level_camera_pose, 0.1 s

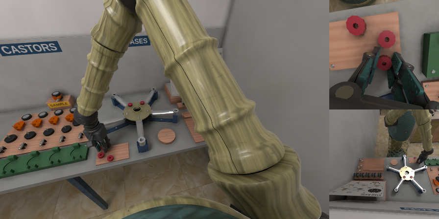R -319 605 392, 0 100 0, -98 0 19, 26. Base. Head -24 42. Camera 625, 0 66 75, 100 0 0
R420651348500600500402500519026 B500500500 E500500

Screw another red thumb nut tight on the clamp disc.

R421648349500600500401500514017 E501500
